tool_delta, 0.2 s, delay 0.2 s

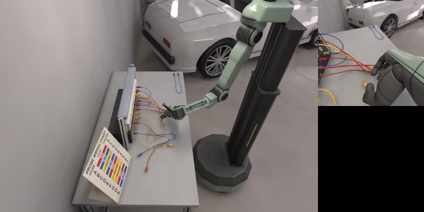R 19 1092 1072, -60 77 22, 47 13 87, 13, tips 22 34 128, 23 79 131, 8 52 89, -14 48 80. Base. Camera 1977, -1 68 73, 100 1 0

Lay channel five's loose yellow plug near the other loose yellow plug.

R483498509478487508501t500501500i500499500m500500499r500500499 B500500500
